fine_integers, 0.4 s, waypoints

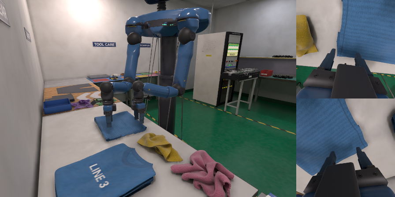R 532 -92 861, 0 0 -100, 76 65 0, 67. L 392 33 854, 0 0 -100, -48 -88 0, 64. Base. Camera 1131 561 1278, -81 -50 -29, -52 85 -1
53213,-9221,86149,-13063,-28557,-6,6694,39237,3288,85375,30411,-7846,8,6400,0,0,0

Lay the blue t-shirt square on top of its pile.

54206,-6841,84858,-9801,-29864,3,6694,39336,2716,84421,30446,-7717,-5,6400,3,14,2
